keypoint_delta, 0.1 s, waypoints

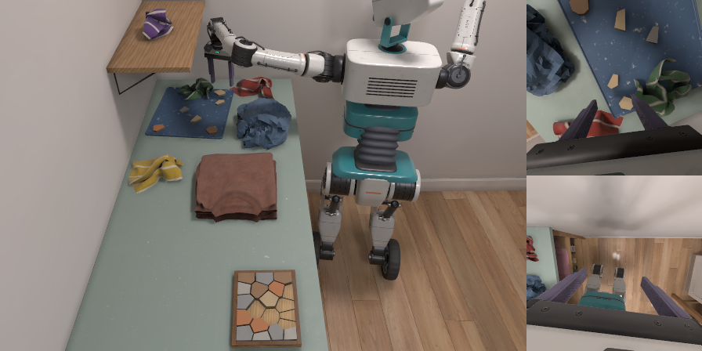R 538 685 1751, 0 100 0, 99 0 -12, 128. L -185 961 1710, 1 100 -1, -94 2 33, 80. Base. Camera 1060, 0 67 74, 100 0 0

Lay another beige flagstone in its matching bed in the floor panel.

R500500500501501499501501499 L483547546499499501499500502 B500500500
